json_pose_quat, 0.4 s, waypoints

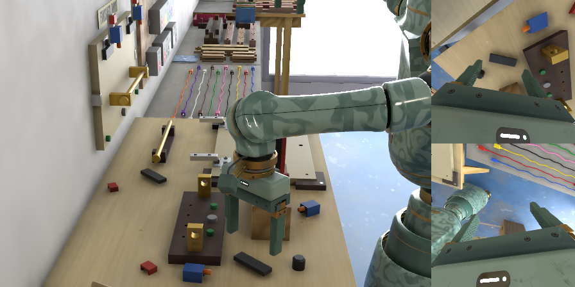R 438 -344 281, -1 1 -100, 57 -82 -1, 110. L 453 610 62, -1 -1 -100, 79 -61 0, 87. Base. Camera 390 1494 593, 13 -92 -38, -99 -14 0
{"right": {"position": [0.438, -0.344, 0.281], "rotation": [0.004, -0.955, -0.298, 0.002], "gripper": 0.110}, "left": {"position": [0.453, 0.610, 0.062], "rotation": [0.002, 0.897, 0.443, -0.005], "gripper": 0.087}, "base": [0.000, 0.000, 0.000]}

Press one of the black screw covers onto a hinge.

{"left": {"position": [0.453, 0.610, 0.059], "rotation": [0.003, 0.895, 0.446, -0.001]}}
